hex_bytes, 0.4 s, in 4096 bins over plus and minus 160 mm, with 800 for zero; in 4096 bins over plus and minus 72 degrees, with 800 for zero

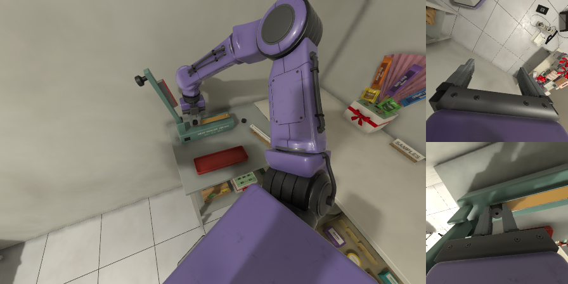R -82 496 505, 0 100 0, 96 0 28, 24. L -573 281 -69, 0 100 0, -71 0 -71, 94. Head -45 52. Camera 582, 0 79 61, 100 0 0

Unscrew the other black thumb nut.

8008008007F17FEAA894D7FF7FF800800800800000800800
